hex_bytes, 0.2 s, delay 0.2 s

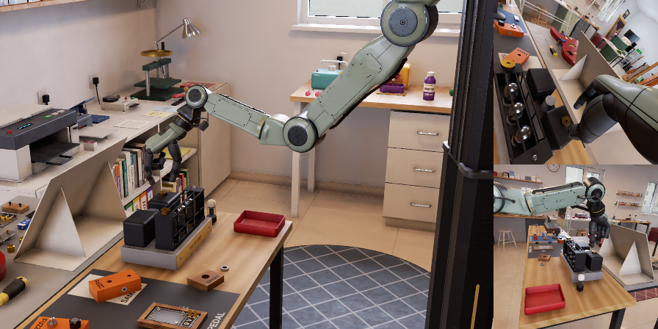R -250 652 1778, 0 100 0, -96 0 -29, 24, tips 19 27 149, 20 89 152, 8 53 90, -13 48 79. Base. Camera 839, 0 32 95, 100 0 0

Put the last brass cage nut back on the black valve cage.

7FF801833800800800CA6800800800800800800800800800800800800800800800
